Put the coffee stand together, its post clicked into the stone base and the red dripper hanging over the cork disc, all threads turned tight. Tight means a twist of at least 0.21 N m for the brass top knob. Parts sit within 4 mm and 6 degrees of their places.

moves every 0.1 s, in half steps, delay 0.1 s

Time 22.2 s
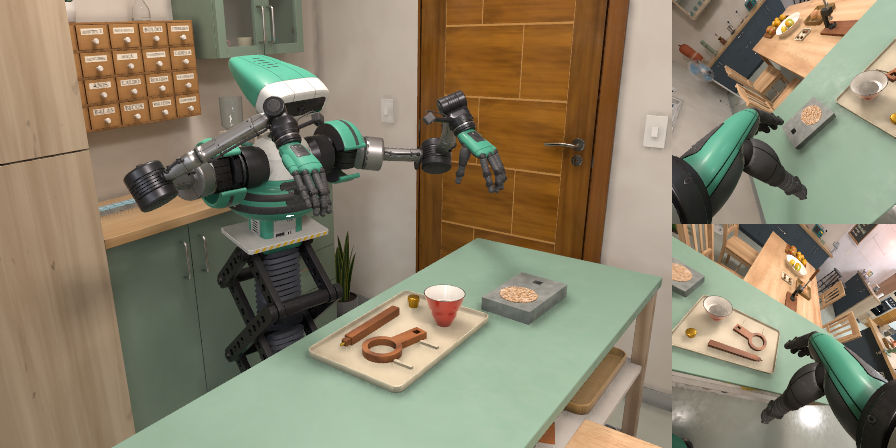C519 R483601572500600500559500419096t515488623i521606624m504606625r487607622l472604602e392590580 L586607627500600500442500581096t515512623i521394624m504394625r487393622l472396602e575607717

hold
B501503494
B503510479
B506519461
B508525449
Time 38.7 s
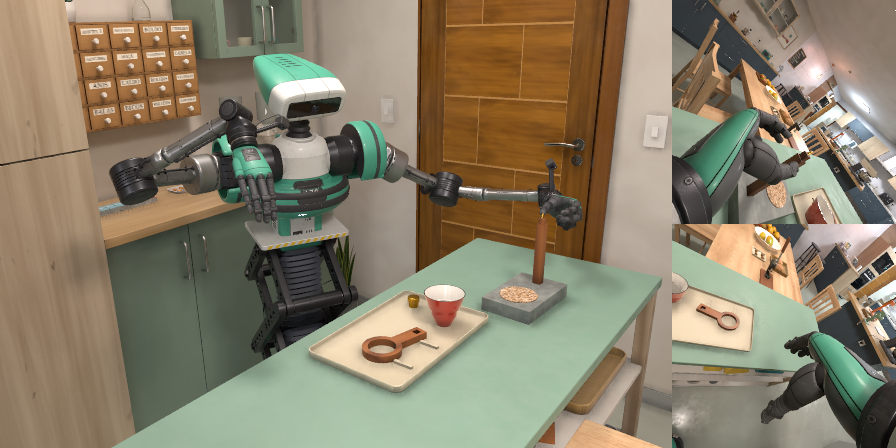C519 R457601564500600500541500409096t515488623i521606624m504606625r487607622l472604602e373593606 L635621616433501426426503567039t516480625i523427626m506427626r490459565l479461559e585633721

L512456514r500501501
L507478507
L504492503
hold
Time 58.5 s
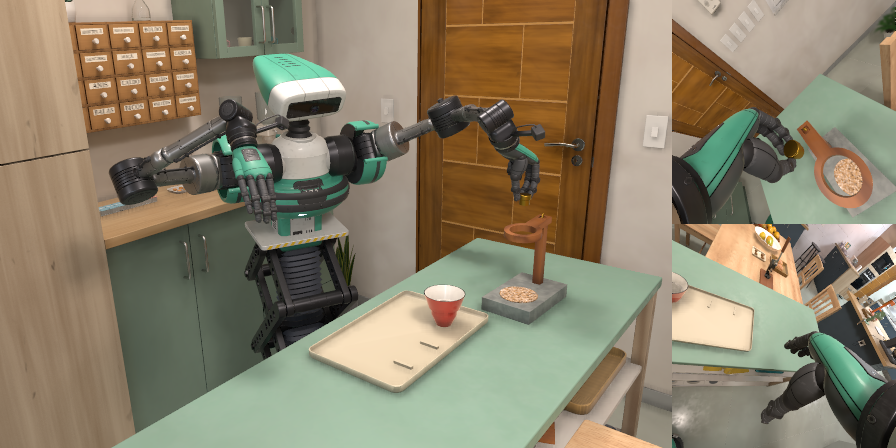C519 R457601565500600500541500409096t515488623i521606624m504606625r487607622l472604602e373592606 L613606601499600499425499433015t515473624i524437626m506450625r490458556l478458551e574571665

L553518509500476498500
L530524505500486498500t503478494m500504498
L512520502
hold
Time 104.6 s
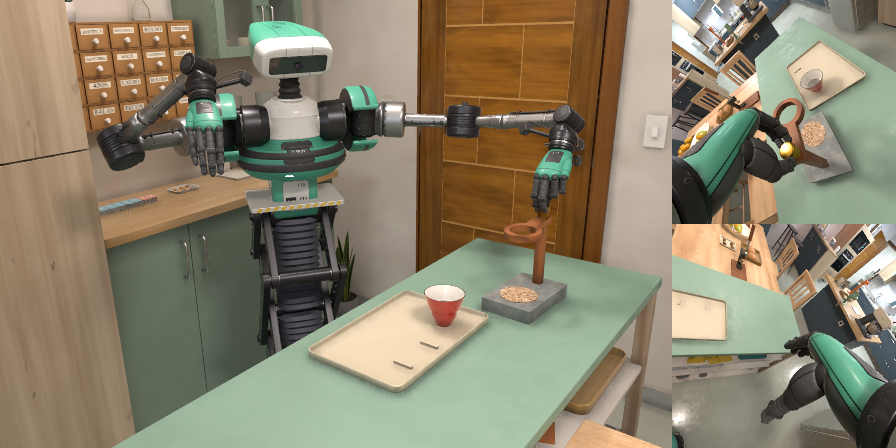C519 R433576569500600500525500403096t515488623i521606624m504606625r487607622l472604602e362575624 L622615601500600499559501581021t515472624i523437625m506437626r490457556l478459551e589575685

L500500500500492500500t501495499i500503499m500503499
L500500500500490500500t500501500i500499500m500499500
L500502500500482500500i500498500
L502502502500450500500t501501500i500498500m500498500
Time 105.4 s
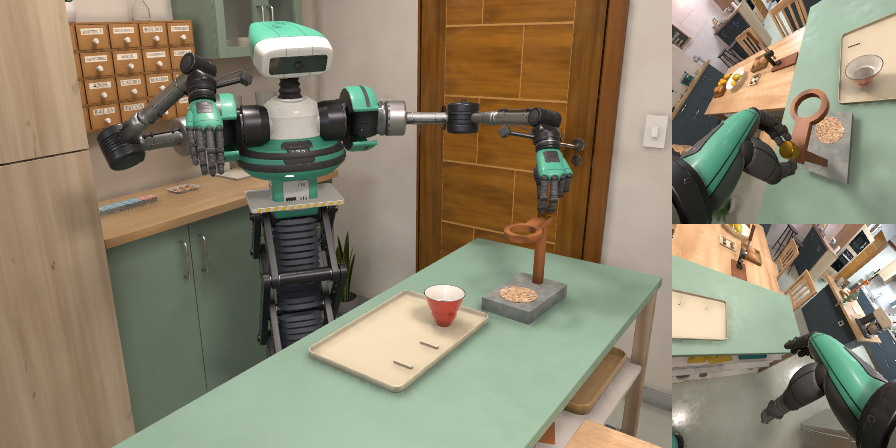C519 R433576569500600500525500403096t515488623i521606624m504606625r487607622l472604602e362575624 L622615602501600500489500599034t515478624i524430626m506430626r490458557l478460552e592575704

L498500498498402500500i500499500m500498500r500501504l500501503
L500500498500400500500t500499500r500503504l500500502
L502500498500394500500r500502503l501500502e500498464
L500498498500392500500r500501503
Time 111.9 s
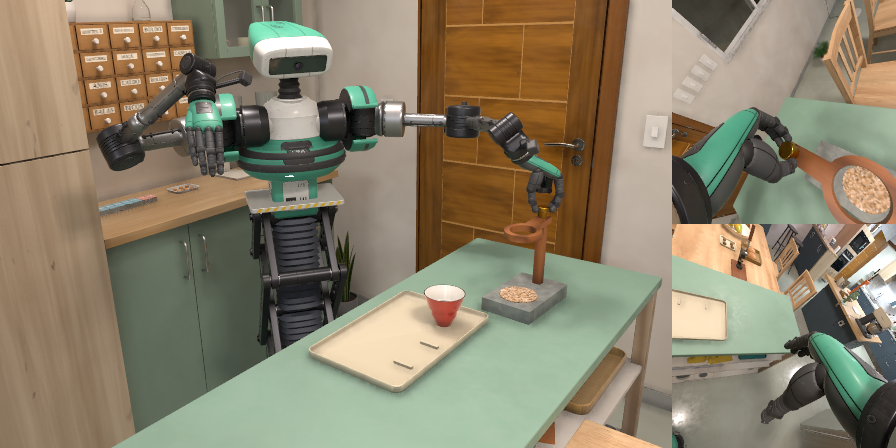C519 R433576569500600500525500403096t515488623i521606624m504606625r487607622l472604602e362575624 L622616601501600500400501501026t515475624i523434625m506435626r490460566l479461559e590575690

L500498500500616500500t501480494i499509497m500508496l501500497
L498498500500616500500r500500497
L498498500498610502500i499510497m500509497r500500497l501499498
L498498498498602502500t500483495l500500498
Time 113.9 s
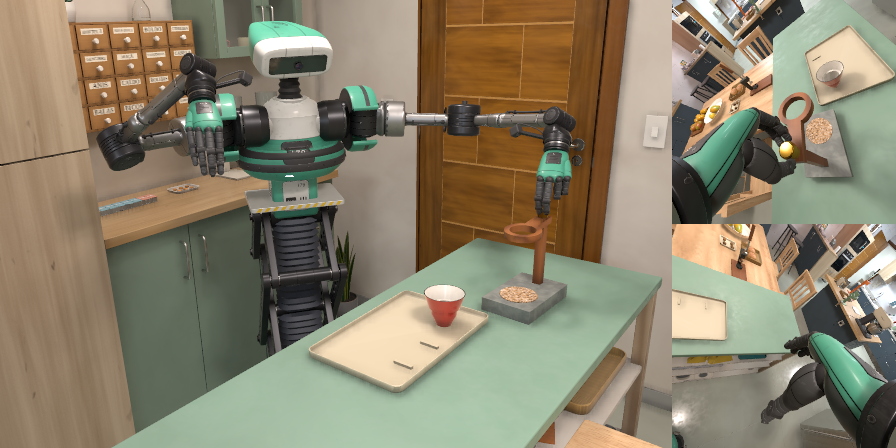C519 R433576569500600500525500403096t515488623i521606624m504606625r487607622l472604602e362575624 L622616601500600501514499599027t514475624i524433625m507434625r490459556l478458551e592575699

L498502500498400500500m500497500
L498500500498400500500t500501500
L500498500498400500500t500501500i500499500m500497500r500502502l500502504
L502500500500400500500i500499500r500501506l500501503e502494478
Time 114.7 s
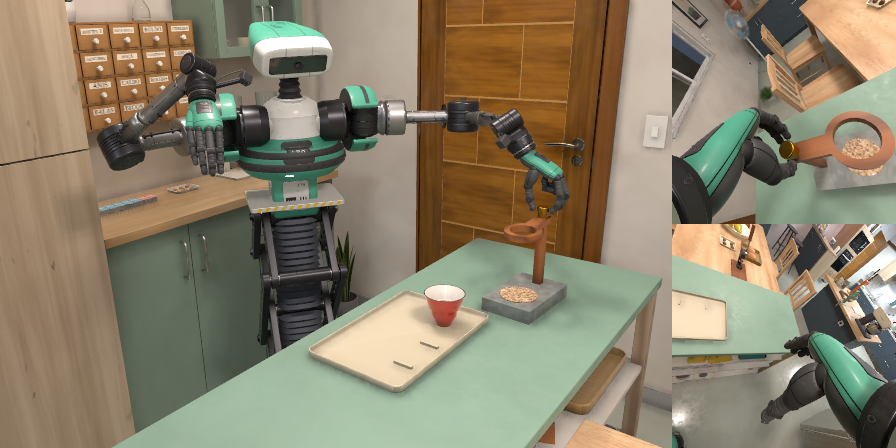C519 R433576569500600500525500403096t515488623i521606624m504606625r487607622l472604602e362575624 L622616601500600498406500533034t514478624i524429625m507429625r490460562l479461557e591574694

L500498500502400500500r500499503l500500502
L498500502502406500500r500500502
L498500502504440499500
hold
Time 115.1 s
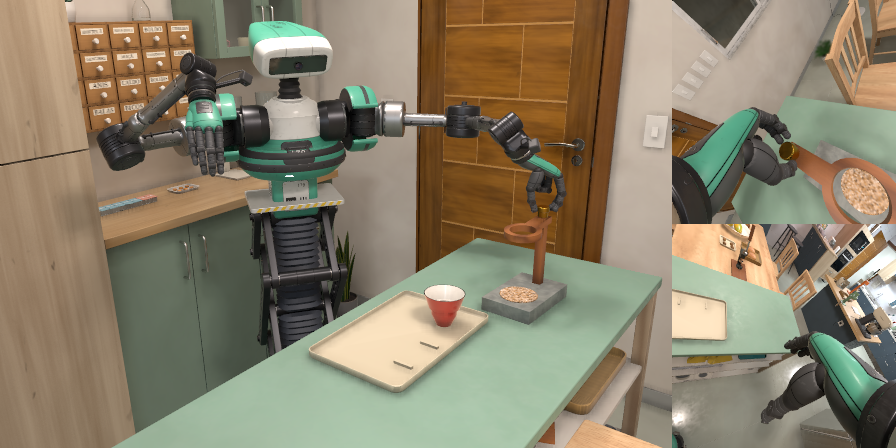C519 R433576569500600500525500403096t515488623i521606624m504606625r487607622l472604602e362575624 L622616601500600498406500466034t514478624i524428625m507429625r490460566l479461559e587575678

L500500502502496500500
hold
Lt501498500i500502500m500503500
L500500500500504500500t501496500i500504500m500505500
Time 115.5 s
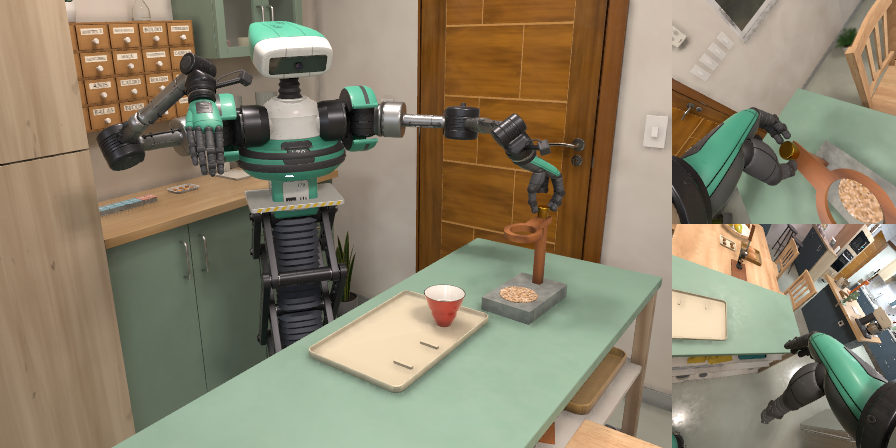C519 R433576569500600500525500403096t515488623i521606624m504606625r487607622l472604602e362575624 L622616602500600499407500462034t514478624i524428625m507429625r490460566l479461559e586575677

L500500500500506500500m500505500
L500500500500508500500t500497500i500504500m500505500
L500500500500518500500t500502500i500504500m500504500
L502500500500554500500i500504500m500501500e518490550
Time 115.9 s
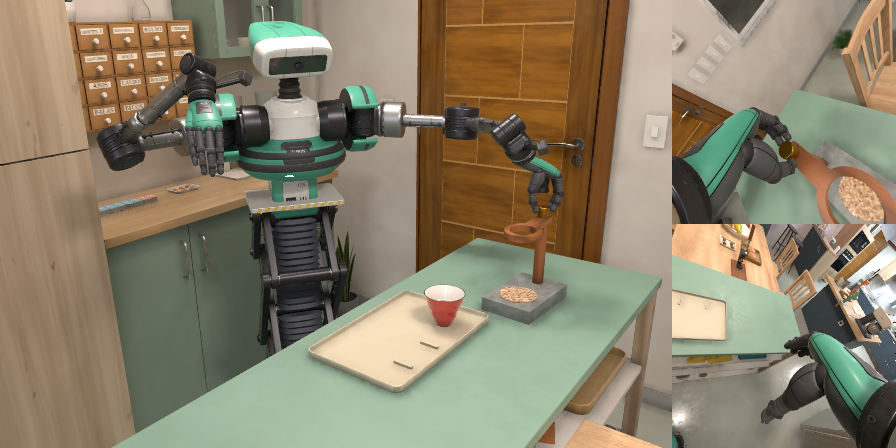C519 R433576569500600500525500403096t515488623i521606624m504606625r487607622l472604602e362575624 L622616601500600499405500468026t515475624i524433625m507434626r490460566l479461559e587575679

L502500500500592500500t500499500i499500500m500501499
L500500502500610500500t501492499i499501500m500504499r500500498l500500499
L498500502500614500500t501485497i499504499m499507498r500500497l501500497
L498498500500616500500t501481495i499508498m499509497
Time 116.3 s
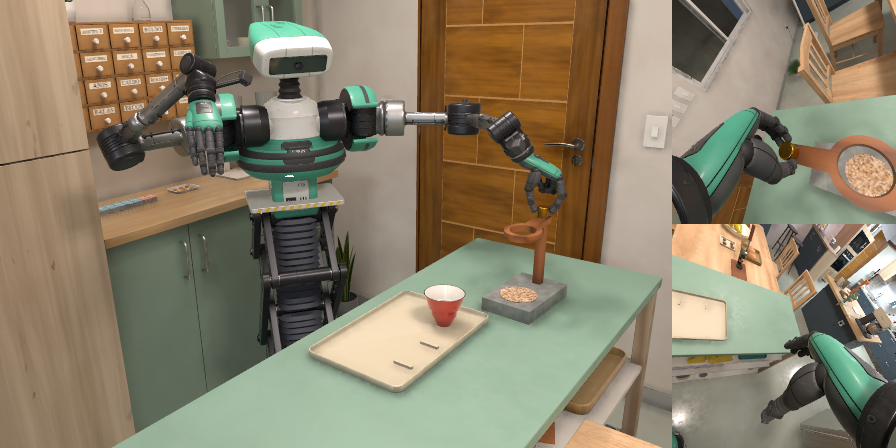C519 R433576569500600500525500403096t515488623i521606624m504606625r487607622l472604602e362575624 L622616601500600500405500532024t516474624i523434625m507436625r490460565l478461559e591574697

L500498500498614500500i499509497r500500497l501499497
L500498500498606502500t500482495i499511497m500510496r500500497l501500498
L500498500498600502500l500500498
L500498498498596502500m500510496r500500497l500500498
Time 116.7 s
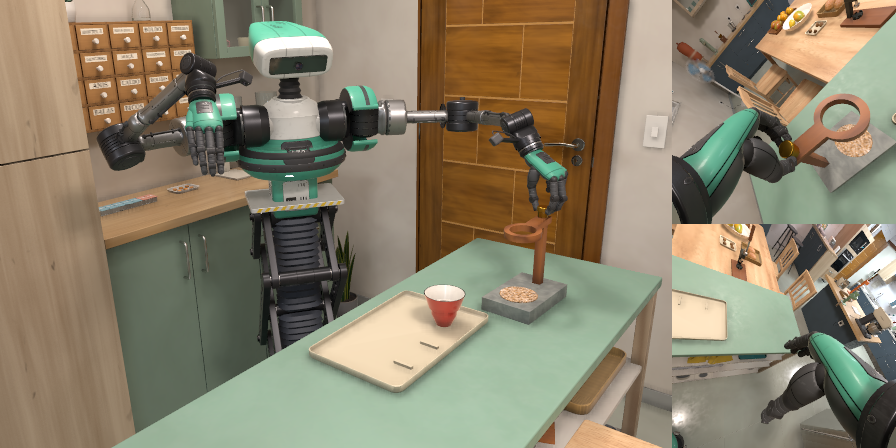C519 R433576569500600500525500403096t515488623i521606624m504606625r487607622l472604602e362575624 L622616601501600501457500590022t516472624i523435625m506437625r490460561l479460555e592574706

L498498500498596500500t500482495l500500498
L498496500500598500500
L498498500500600500500r500499498l500499498e492500417
L498498500500596502500
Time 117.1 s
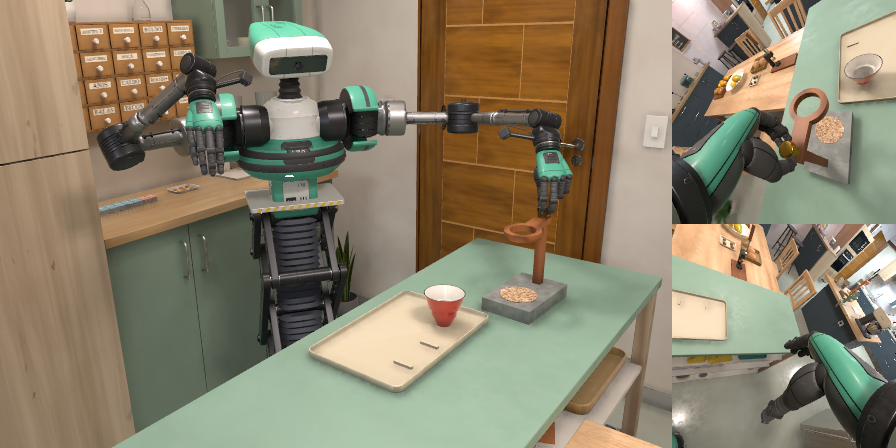C519 R433576569500600500525500403096t515488623i521606624m504606625r487607622l472604602e362575624 L622616601501600500526500597022t516472624i524435625m506437625r490460559l479460553e591575694

L498496500498562500500
L498496502498524500500t499482495r500499498l500499499
hold
hold
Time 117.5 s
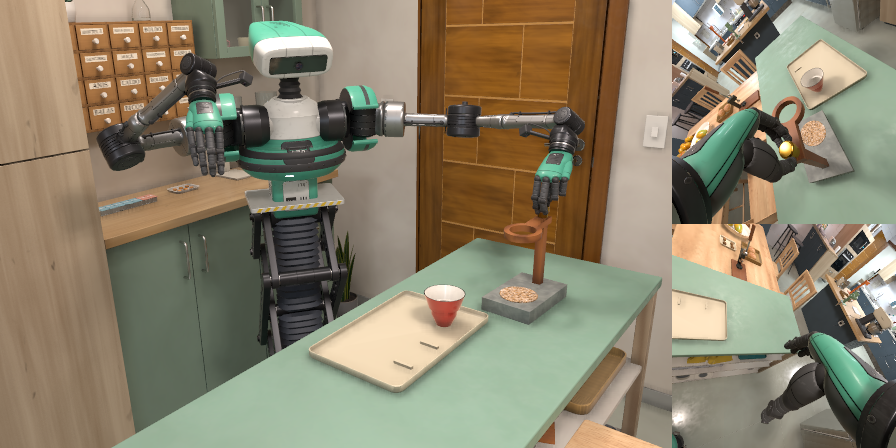C519 R433576569500600500525500403096t515488623i521606624m504606625r487607622l472604602e362574624 L622616601500600499559501581022t515473624i524436625m506437625r490459557l478459551e589575685

Li499509497r499498499
Lt500488497i499506498m500507497
L498498500500498500500t500494499i499503499m500504499r500499500
L500498500500494500500t500499500i499500500m500501500r501501500
L500498502500472500500t500501500i500499500m500499500
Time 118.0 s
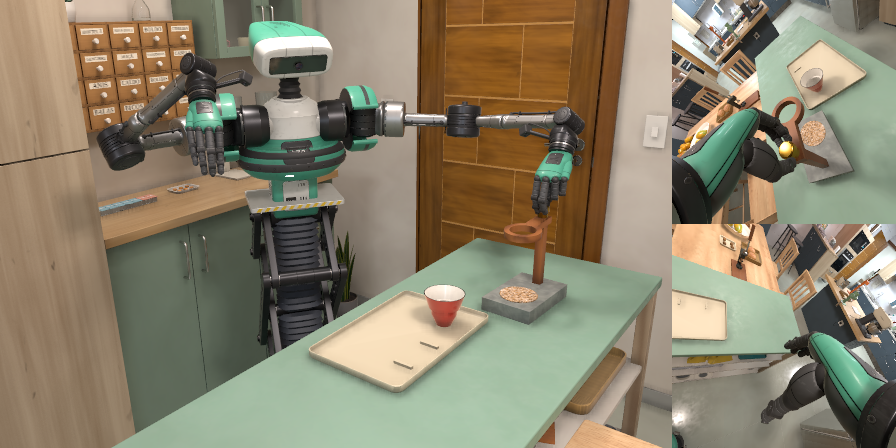C519 R433576569500600500525500403096t515488623i521606624m504606625r487607622l472604602e362574624 L622616601500600499558501581023t515474624i523435625m506437625r490457556l478459551e589575685

L502498502502436500500i500498500m500498500r500501500
L502500502500410500500t501501499i500498500m500498499
L500500502498402500500t501502500i500497500m500497500
L498500502498402500500t500504500i500495500m500494500r500500503l500500502
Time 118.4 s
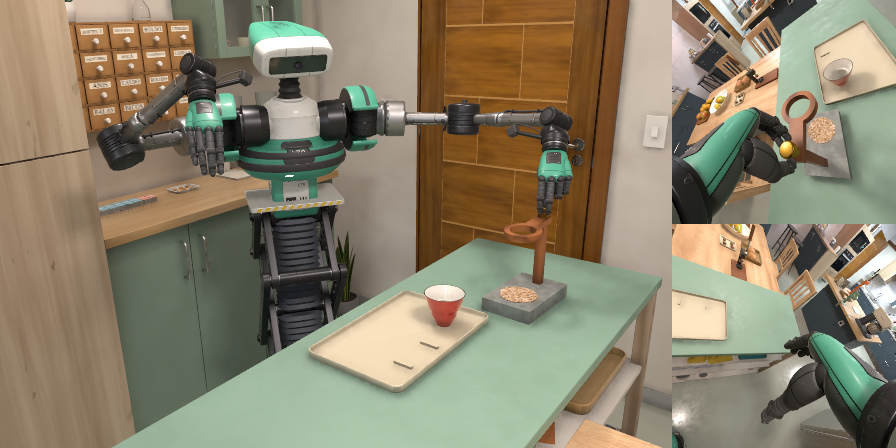C519 R433576569500600500525500403096t515488623i521606624m504606625r487607622l472604602e362574624 L622616601500600500513500599027t515475624i523433625m506434625r490458556l478459551e592575702

L498498500498404500500t500503500r500501503l500501503
L500498498498404500500t500501500i500498500r500501507l500502506
L500500500500402500500
L500500500500400500500r500500503l500500503e501494468
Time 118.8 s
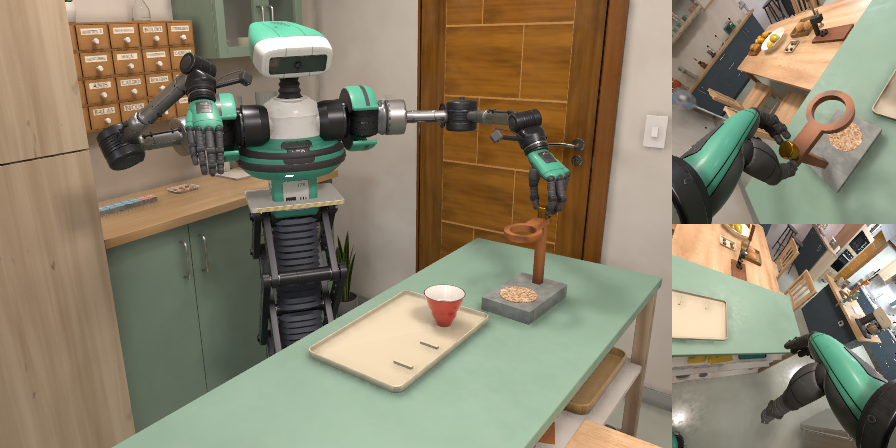C519 R433576569500600500525500403096t515488623i521606624m504606625r487607622l472604602e362574624 L622616601500600499446501584035t515478624i523428625m506429626r491459561l478460556e592574705

L500498500500400500500r500500502l501500502
L500496500500400500500r499500502
L500500500502400500500
L500502500502400500500r500500502l500500501
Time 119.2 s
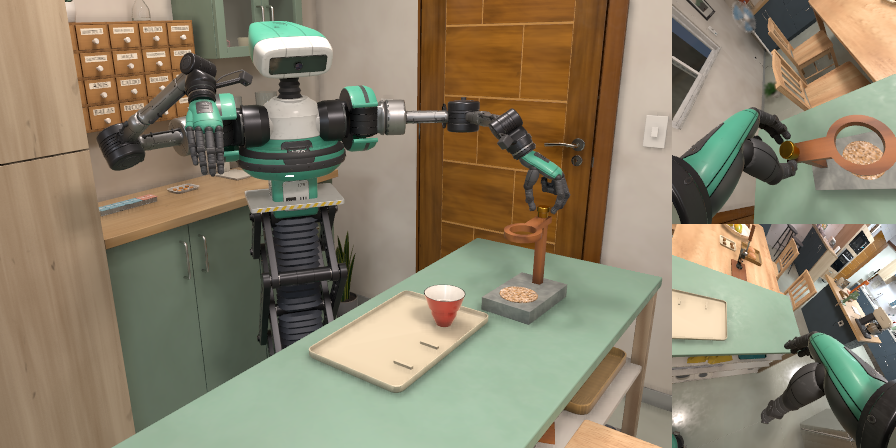C519 R433576569500600500525500403096t515488623i521606624m504606625r487607622l472604602e362574624 L622615602500600498404500527034t515478624i523429625m506429626r490460565l479461558e591574693

L500502500504400501500
L498500502504418501500
L496498501502456498500
L498500502502486498500
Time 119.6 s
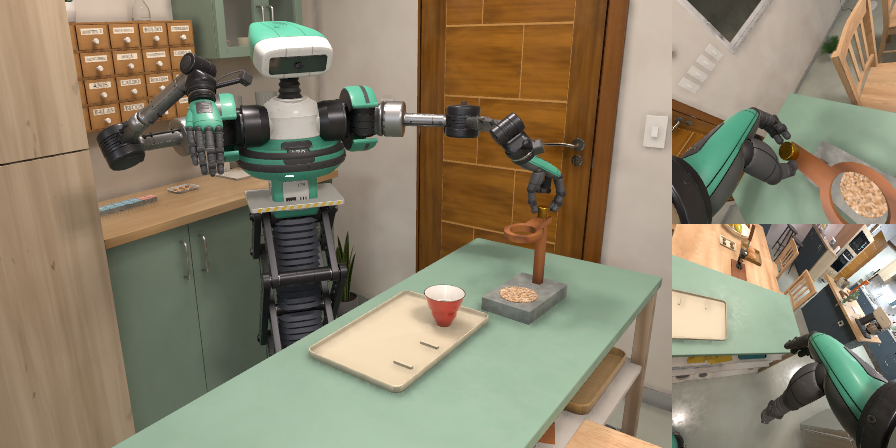C519 R433576569500600500525500403096t515488623i521606624m504606625r487607622l472604602e362575624 L622616601500600498406500465034t515478624i523429625m506429626r490460566l479461559e587575678

L500500502502498500500
hold
hold
L500500500500504500500t500495500i500505500m500505500
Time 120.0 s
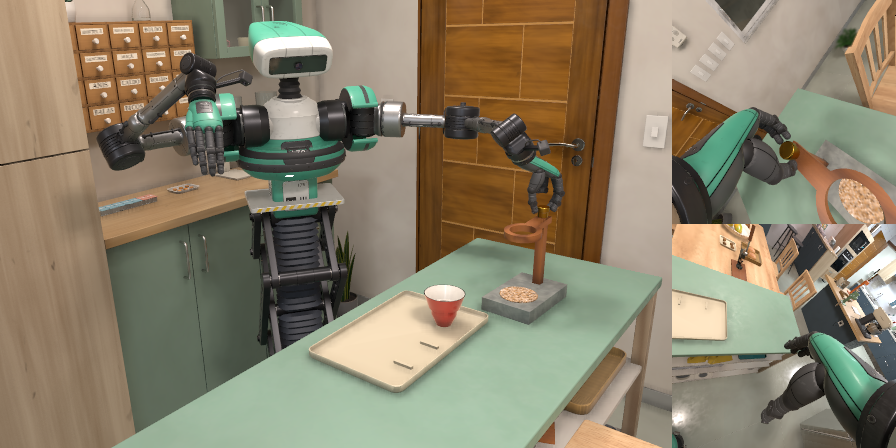C519 R433576569500600500525500403096t515488623i521606624m504606625r487607622l472604602e362575624 L622616602501600499407500463034t515478624i523429625m506429626r490460566l479461559e586575677

L500500500500506500500
L500500502500508500500i500505500m500506500
L500500502500518500500t500501500i500505500m500505500
L502500500500554500500t501495499i500502500m500502499r500500499
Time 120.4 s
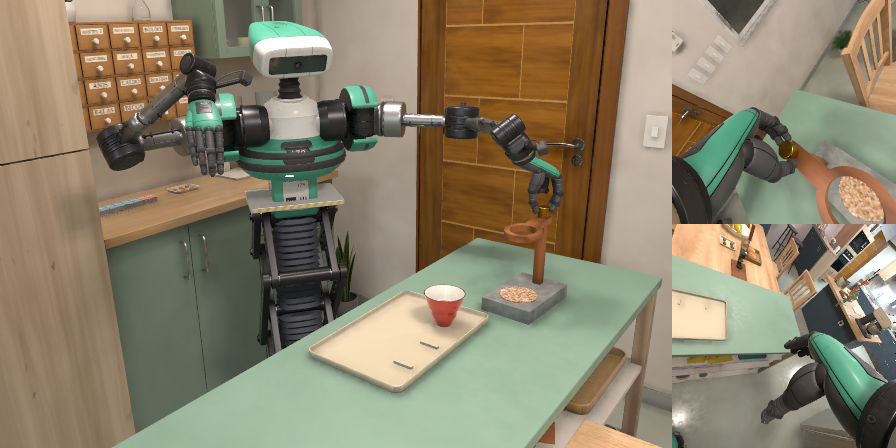C519 R433576569500600500525500403096t515488623i521606624m504606625r487607622l472604602e362575624 L622616601501600499405500468026t515474624i524434625m506434626r490460566l479461559e587575680

L502500500500590500500t501487497i499504499m500504498r500500497l500500498e525494581
L500500502500610500500t502479494i499507497m500507496
L500498502500614500500t500480494r500500497l501500497
L502498500500616500500t500480494i499509497m500509497r500500497
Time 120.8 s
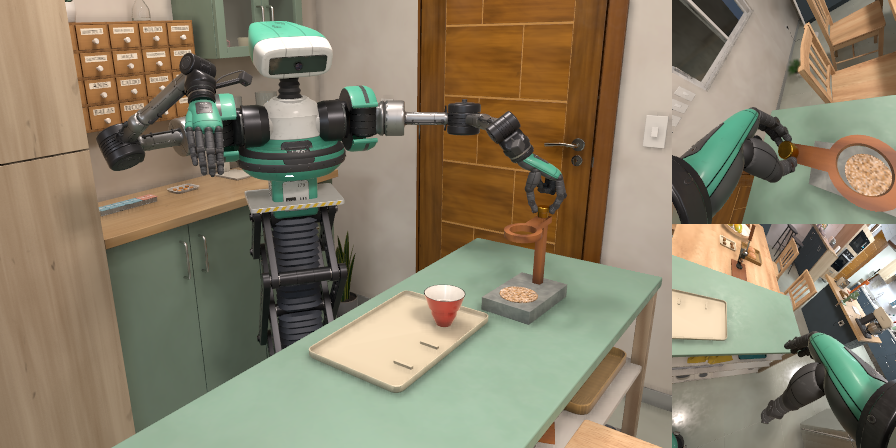C519 R433576569500600500525500403096t515488623i521606624m504606625r487607622l472604602e362575624 L622616601500600500405500532022t517472624i523435625m506435625r490460563l478461557e591574697

L502498500500614500500t499481495l501499498
L502498500498606502500r500500497l500499498
L502498500498600502500l500500498
L502498498498596502500r500500497l500500498
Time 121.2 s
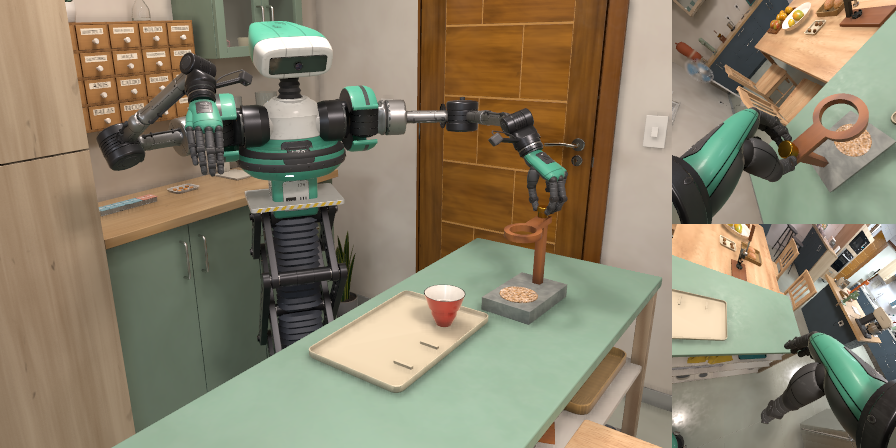C519 R433576569500600500525500403096t515488623i521606624m504606625r487607622l472604602e362575624 L622616601500600501457499590022t516472624i524435625m506435625r491460560l479460555e592574705

L502498498498596502500
L500498498498596500500t499482494r499499498l500499498e497502449
L500498498498598500500
L500496498500594502500
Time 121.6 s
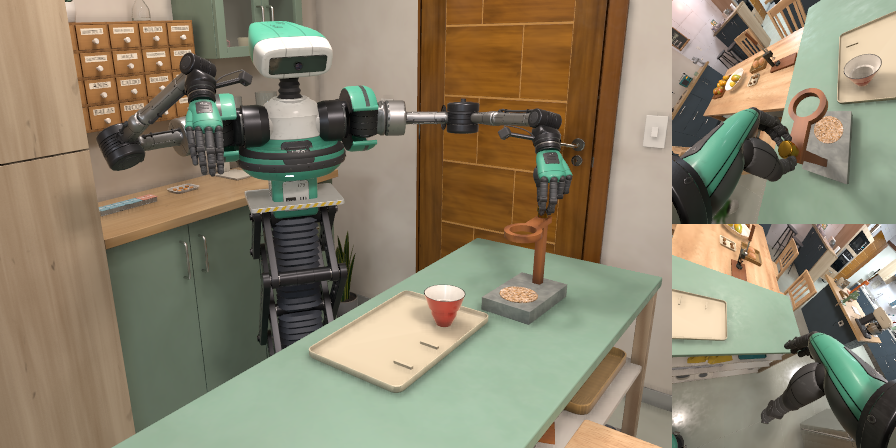C519 R433576569500600500525500403096t515488623i521606624m504606625r487607622l472604602e362575624 L622616601501600500525499597022t516472624i524435625m506435625r490459558l479459552e591575695

L498496498500564502500t498482494r500499499l500499499
hold
L498496500500506500500
Lr500499499
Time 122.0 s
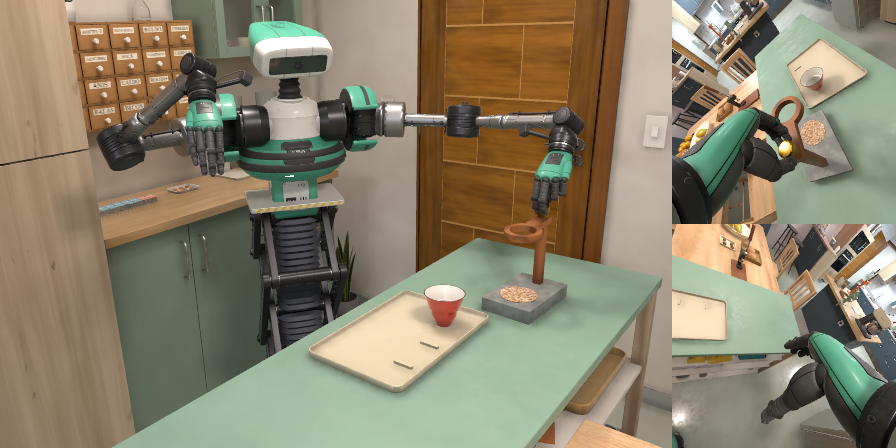C519 R433576569500600500525500403096t515488623i521606624m504606625r487607622l472604602e362575624 L622616601501600500559500581022t516472624i524435625m506435625r490458557l478458551e589575685

Lt498484495i499508498m500508497
Lt498487497i499506499m500507498r500499499
hold
L500498500500498500500t499493498i500503499m500504499
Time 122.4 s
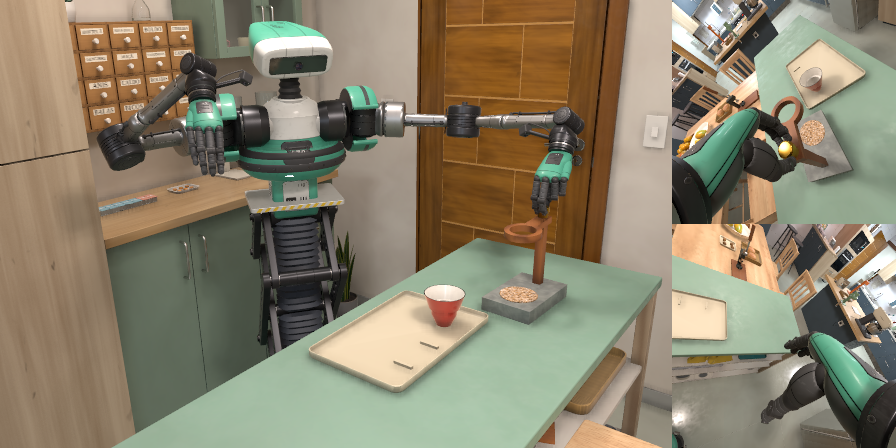C519 R433576569500600500525500403096t515488623i521606624m504606625r487607622l472604602e362575624 L622616601501600500559500581023t515473625i524435625m506435626r490457556l478458551e589575685

L500498500500494500500t500499500i500500499m500500499
L500498500500476500500t500500499i500499500m500499500
L500498500500440500500t500501500i500498500m500498500
L502500502500412500500t500501499i500497500m500498500
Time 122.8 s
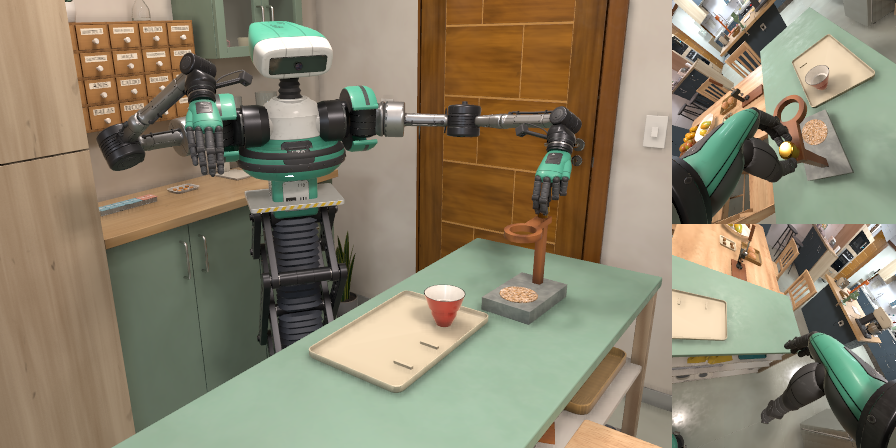C519 R433576569500600500525500403096t515488623i521606624m504606625r487607622l472604602e362575624 L622616601501600500540499591026t515475624i524434625m506434626r490457556l478458551e591576692

L499500504498402502500t500502500i500497500m500497500
L498500502498402502500t500504500i500495500m500495500r500502503l500501501
L498498500498404500500t500503500r500502506l501502505
L498500498500404500500i500498500r500500505l500501503
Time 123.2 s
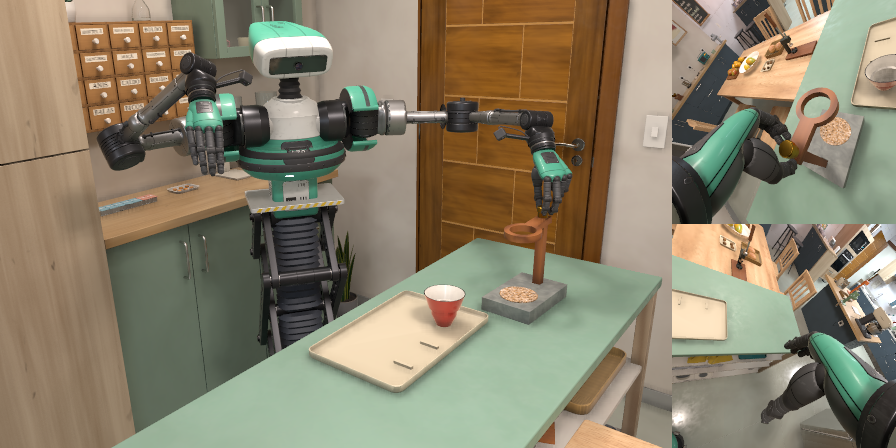C519 R433576569500600500525500403096t515488623i521606624m504606625r487607622l472604602e362575624 L622616602500600500471500596034t515478624i524429625m506429626r490459558l478459553e592575706

L500500498500402500500r500501503l501501506e501494492
L500500498500400500500r500500502l500501504
L502498500500400500500r500500502
L500500502500400500500r500500502
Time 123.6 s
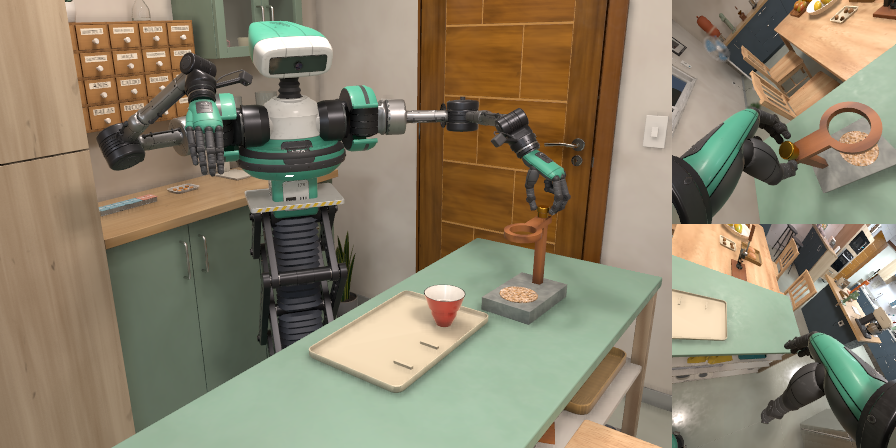C519 R433576569500600500525500403096t515488623i521606624m504606625r487607622l472604602e362574624 L622616601500600499415500553035t515478624i524428625m506428626r490459563l478461558e592574701

L500500502502400500500r500500502l501500501e491498423
L500500500502400500500r500500502
L500498500504398501500r500500502
L498500502504414501500
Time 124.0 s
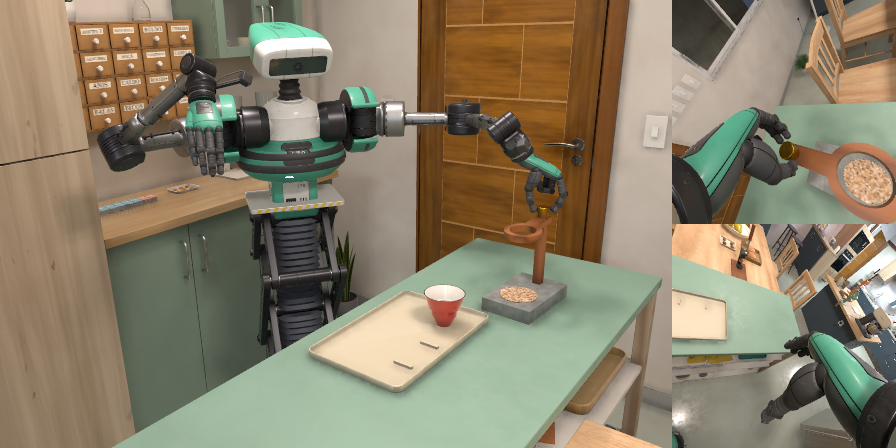C519 R433576569500600500525500403096t515488623i521606624m504606625r487607622l472604602e362575624 L622616601500600498401500483035t515478624i524428625m506428626r490459565l479461559e589574684

L498502502504452501500r500501501
hold
L499498504502498500500
hold
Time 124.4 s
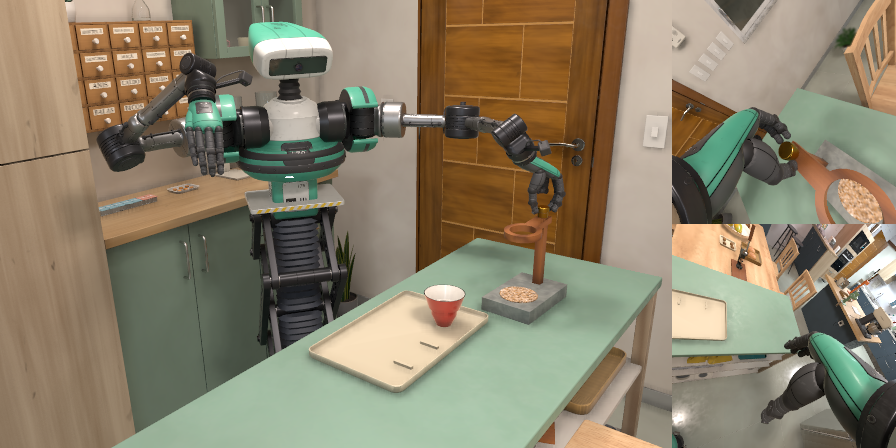C519 R433576569500600500525500403096t515488623i521606624m504606625r487607622l472604602e362575624 L622616602500600499407500463035t515478624i524428625m506428626r490460566l479461559e586574677

Lt500496500i500504500m500505499
L498500498500504500500
L500500498500508500500t500496500i500504500m500505500
L500500500500510500500t500496500i500504500m500504500
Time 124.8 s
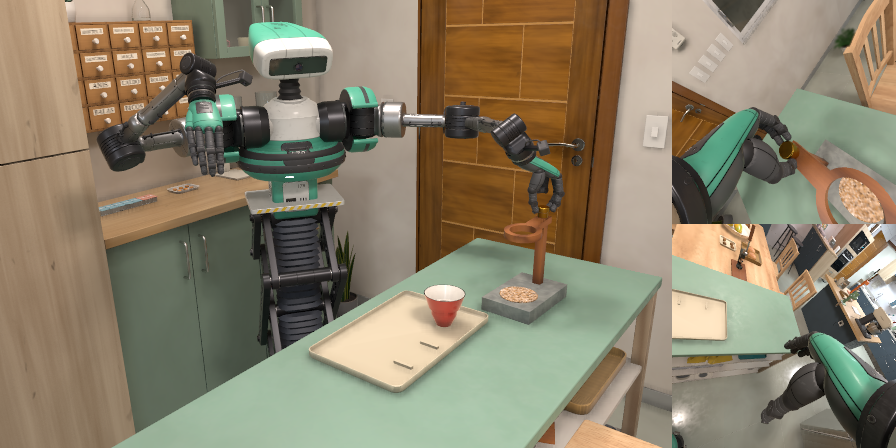C519 R433576569500600500525500403096t515488623i521606624m504606625r487607622l472604602e362575624 L622616601500600499406500465027t515475624i524432625m506433625r490460566l479461559e587574678

L500500502500526500500t500501500i500504500m500504500
L502500502500566500500t500499500i499500500m500501500
L502500500500598500500t500492498i499502499m500503499r500500499l500500499e525492593
L500500502500612500500t501484496i499505499m500505498r500500497l500500497
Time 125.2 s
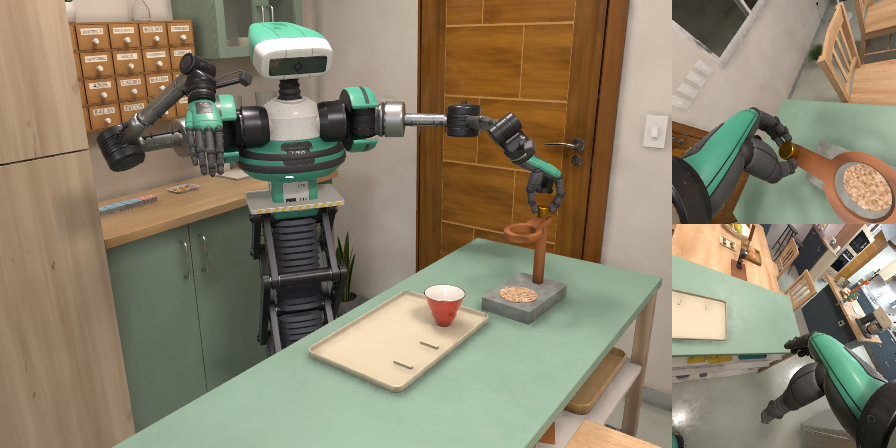C519 R433576569500600500525500403096t515488623i521606624m504606625r487607622l472604602e362575624 L622616601500600500400500507025t515475624i523434625m506435625r490460566l479461559e590574689

L500500502500614500500t501479494i499508498m500508497
L500500500498616500500t501481495r500500497
L500500500498612502500i499509497m499510496r500500497l501499498
L502500500498604502500i499510497l501499498
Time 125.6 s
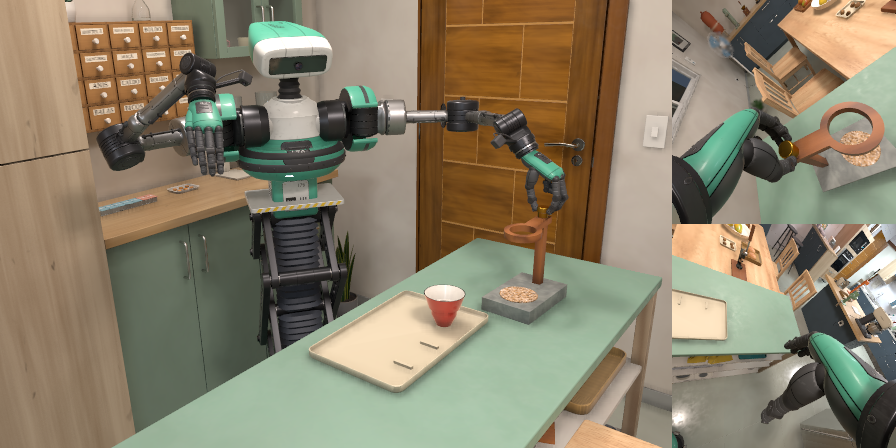C519 R433576569500600500525500403096t515488623i521606624m504606625r487607622l472604602e362575624 L622616601501600500438500579022t516472624i524435625m506435625r490460562l479460556e592574705

L500500498498598500500t500482494r500500497l500499498
L500498500498596500500r500500497l500500498
L500498500500596502500
L500498498500598502500t499482495r500499498l500499498
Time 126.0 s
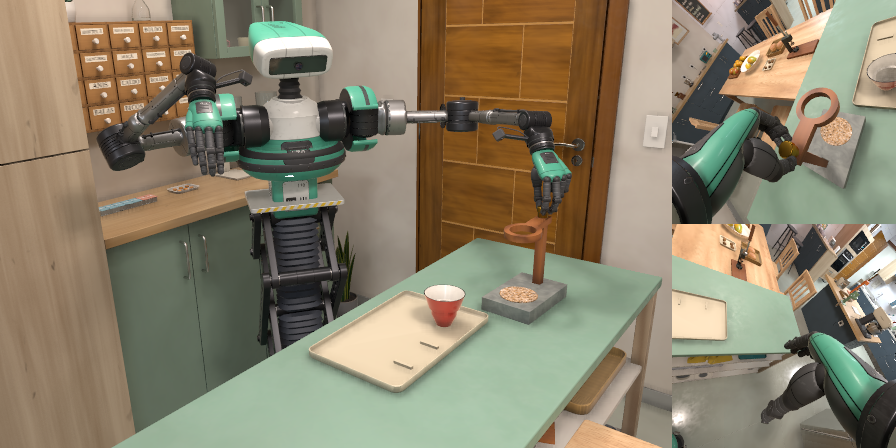C519 R433576569500600500525500403096t515488623i521606624m504606625r487607622l472604602e362575624 L622616601501600500504500600021t516472624i524435625m505436625r491460559l479460553e592575702

L500498498500602500500
L498498500498588500500e484498402
L498498500500550502500r499499499l500499499
hold
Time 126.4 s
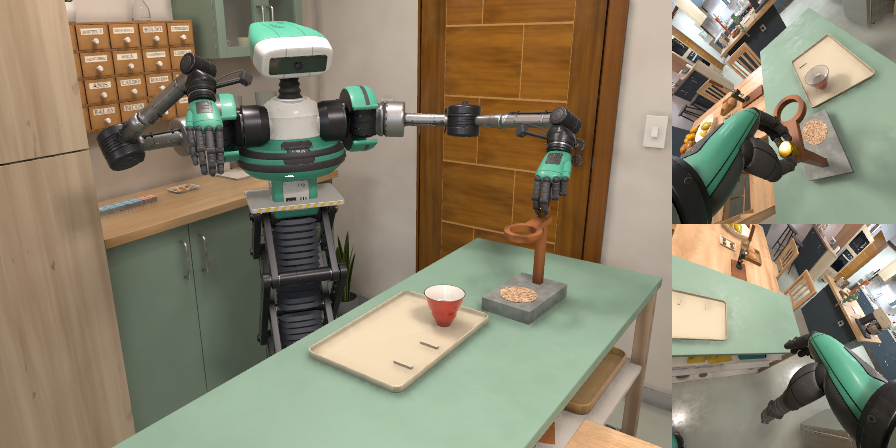C519 R433576569500600500525500403096t515488623i521606624m504606625r487607622l472604602e362575624 L622616601501600499558500581022t516472624i524435625m505436625r490459557l479458552e589575685

hold
Lt499481494m501508497r500499499l500500499
L498498500500498500500t499489497i499505499m500505498
L498498500500494500500t500498500i500501500m500501500r500500501l500500501
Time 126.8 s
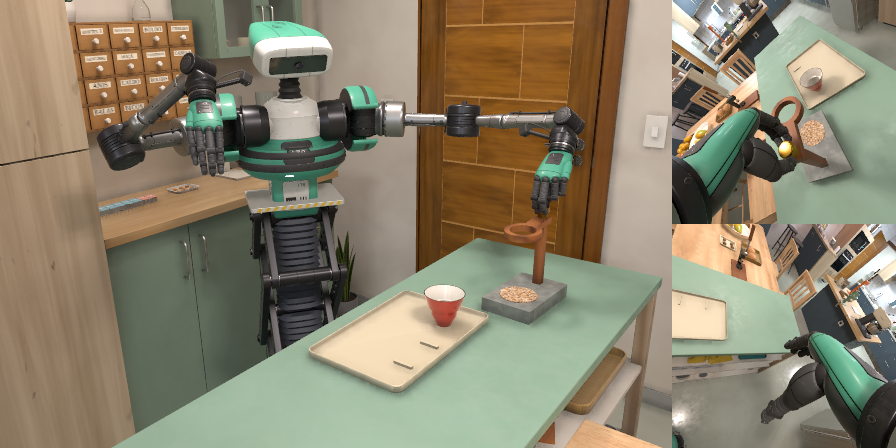C519 R433576569500600500525500403096t515488623i521606624m504606625r487607622l472604602e362575624 L622616601500600500559500581022t515472624i524435625m506436625r490458556l478458551e589575685

L500498500500478500500t500501500i500499500m499500500r500501501l500500501
L500500500500444500500t501501500i500498500m500499500
L500500502500414500500t501501500i500497500m500498500
L499500504498402500500t501501500i500497500m500497500
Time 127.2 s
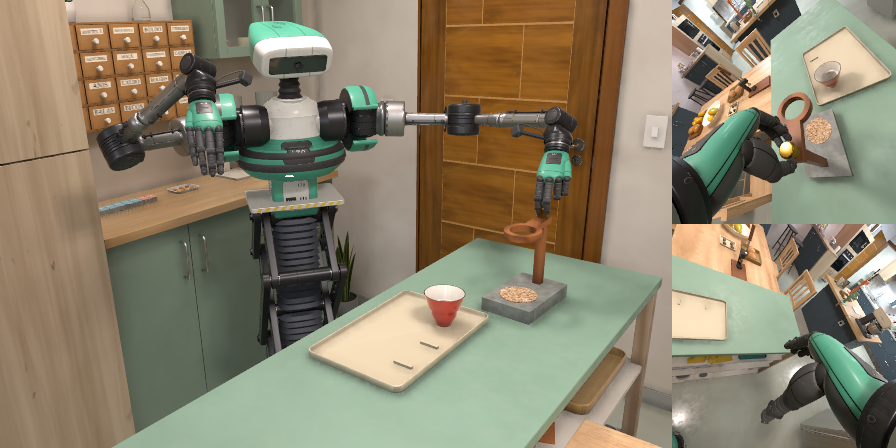C519 R433576569500600500525500403096t515488623i521606624m504606625r487607622l472604602e362575624 L622616601501600501525499597026t515475625i524433625m506434625r490459557l478458552e591575697

L500498502498402500500t500504500i500496500m500495500r500500502l501501502
L498500500498404502500t500503500m500495500r500500504l500501502
L498500498498404500500r500501503l501502505
L500500498500402500500t500501500m501498500r500499504
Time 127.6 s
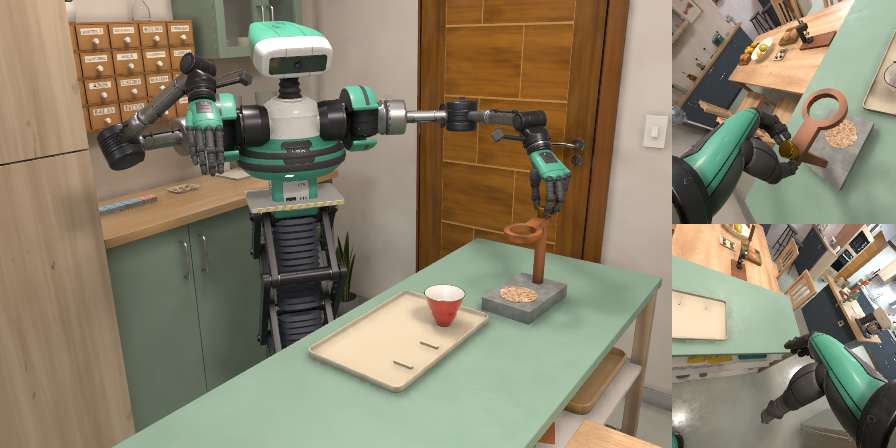C519 R433576569500600500525500403096t515488623i521606624m504606625r487607622l472604602e362575624 L622616601500600500456500590034t516478625i524429625m505429625r490459560l478459554e592574706

L502498500500402500500r500500504l500500503e501496472
L502498500500400500500l500500502
L500498500500400500500
L498502500502400500500r500500502
